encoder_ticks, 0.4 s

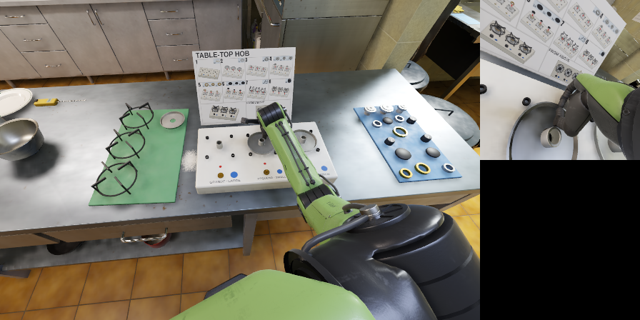R joints 22 22 86 -78 35, 582 -371 60, 0 0 -100, 79 -62 0, 0, tips 18 38 106, 20 53 108, 7 45 63, -10 43 56. Torso joints 812. Base. Head -26 54. Camera 115 -32 677, 52 -25 -81, -44 -90 0
2293,2302,3027,1166,2452,0,18,38,106,20,53,108,7,45,63,-10,43,56,812,0,0,2048,1754,2668

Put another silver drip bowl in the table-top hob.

2292,2301,3030,1164,2452,10,18,27,106,18,63,108,7,43,69,-10,41,61,812,0,0,2048,1755,2668
